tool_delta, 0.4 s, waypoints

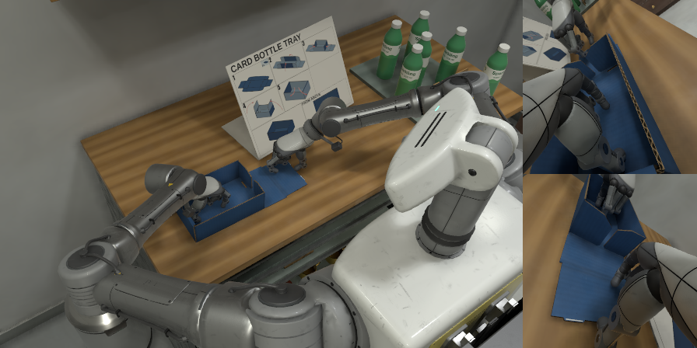R 82 1103 974, -10 99 -2, -97 -11 -21, 32, tips 14 15 124, 17 79 123, 7 47 80, -11 43 71. L -126 1100 818, 0 100 1, -77 0 -64, 43, tips 12 -10 131, 16 -91 132, 6 -47 80, -11 -43 71. Base. Camera 1115, 1 75 66, 100 -1 0

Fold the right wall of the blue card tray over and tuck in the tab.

R501504493495501500484t503517497i500500500m500500500r500500500 L503502515499501501497t500498500i501502501m500500499r500500499 B500500500
